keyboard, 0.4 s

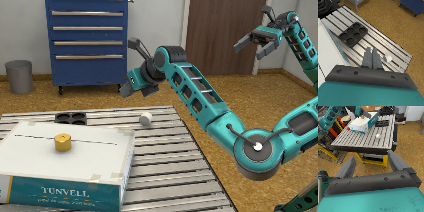R 326 305 1082, -74 44 -51, -55 4 83, 94. L -70 371 835, -53 66 54, 72 1 70, 6. Camera 527, 3 44 90, 100 -6 0

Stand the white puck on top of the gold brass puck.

L> d14 f16 w21 k10 e9 l1 z49
